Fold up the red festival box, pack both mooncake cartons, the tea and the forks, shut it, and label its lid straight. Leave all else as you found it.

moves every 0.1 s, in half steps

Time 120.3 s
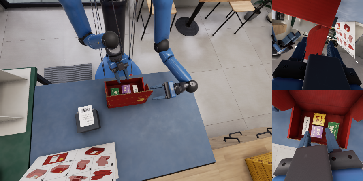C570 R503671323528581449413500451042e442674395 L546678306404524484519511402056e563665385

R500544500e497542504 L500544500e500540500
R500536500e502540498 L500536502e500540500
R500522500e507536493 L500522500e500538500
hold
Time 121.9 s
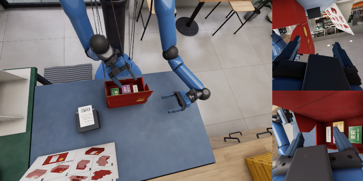C570 R510650312560568457420554474082e453678374 L564674289405516474517459411091e576663371

R483424471522512459500 L432504484448518495500
R473428471523512461500 L429502489448518495500
R461436469526516466500 L428502491446516496500
R451446465530518469500 L430506492445516498500
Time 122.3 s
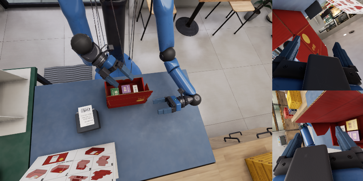C570 R504635305573556461437578494094e451674361 L549675286402511482505426433092e570663368

R441460465532518471500 L428508491447516501500
R433474466533520473500 L424508491447516501500
R431488465535520476500 L420512492447514503500
R433498468536520478500 L418516492450514507500
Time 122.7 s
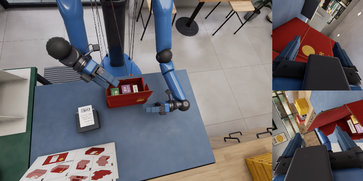C570 R490628297578550463455586523094e442671353 L532677284401504491499405468092e564662364

R440510471536520480500 L412520490468516510500
R448520474538520482500 L412520490486516510500
R459530478540518483500 L444514494
R471534483540516483500
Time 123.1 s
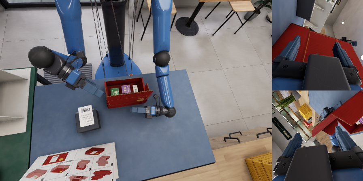C570 R478633291580549466473580554094e435671354 L515681282400496501503402483092e558655355

R488538488539514485500
R503538492539512487500
R507524497524506490500
L500500500
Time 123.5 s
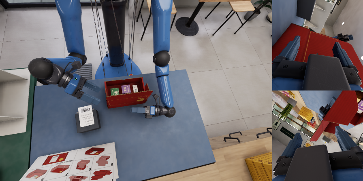C570 R478640290583549473486565574094e434672356 L516681282400497500503402483092e558656355

R498502500
hold
R506500503 L500500502
R539498509 L495500507
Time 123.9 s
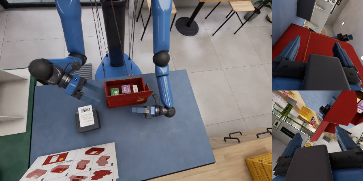C570 R477640289583549473486565574094e434673357 L515681282400497500503402483092e558656355

R574498515 L488502512
R590500518 L485502516500502500500
R591498516500502500500 L487502518
R591498516 L485502518
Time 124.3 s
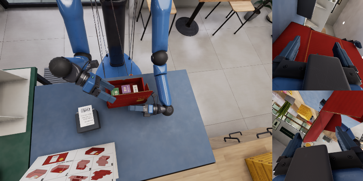C570 R496640293583549472486565575094e442674359 L513682285400497501503402483092e556660359

R582498517 L485502516
R551500511 L490500510
hold
hold
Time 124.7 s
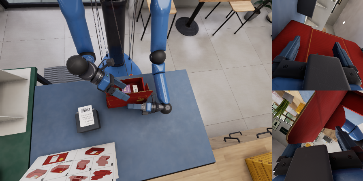C570 R508640295583549472487565575094e447674360 L511682287400497501503402483092e555663363

R498498500
hold
hold
R500500500500500500460
